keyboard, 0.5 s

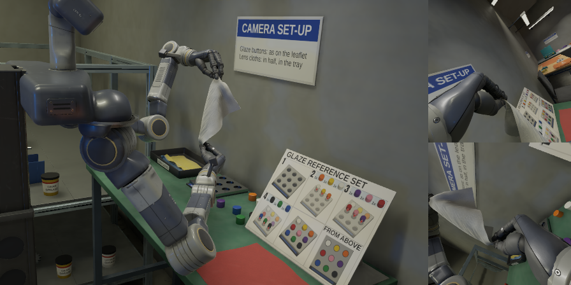R -12 381 1352, -51 -37 77, 84 0 55, 0, tips 15 41 125, 26 50 126, 8 52 126, -10 40 64, -21 39 57. L 20 138 1379, 53 69 -49, -58 72 39, 0, tips 15 -41 123, 24 -47 125, 6 -45 125, -10 -43 56, -22 -41 51. Base. Camera 627, 2 26 97, 100 -6 0

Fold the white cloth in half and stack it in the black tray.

R> thumb 0 2 -2 index -1 -1 -1 middle 0 -1 -1 ring 0 0 -4 little 0 1 -4
